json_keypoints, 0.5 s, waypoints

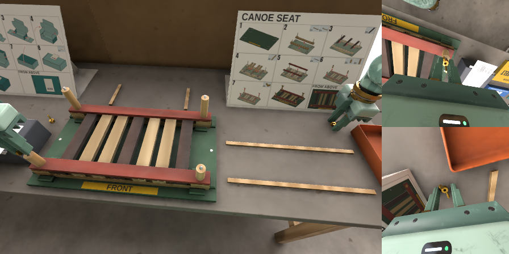R 587 -440 832, 0 1 -100, -100 4 0, 28. L 346 408 947, -1 0 -100, -10 100 0, 13. Base. Head 5 52. Camera 170 7 1295, 61 5 -79, 9 -100 0
{"right": {"points": [587.5, -440.5, 952.1, 611.5, -440.4, 832.1, 563.5, -438.6, 832.1]}, "left": {"points": [347.3, 408.2, 1067.0, 344.7, 424.6, 947.0, 347.9, 391.7, 947.0]}, "base": [0.0, 0.0, 0.000], "head": [0.087, 0.908]}

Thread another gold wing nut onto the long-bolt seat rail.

{"right": {"points": [588.0, -440.8, 952.1, 597.9, -440.1, 832.1, 577.9, -439.3, 832.1]}, "left": {"points": [346.3, 408.1, 1068.1, 344.6, 418.0, 948.1, 346.6, 398.0, 948.1]}, "base": [-0.5, 0.0, -0.001]}
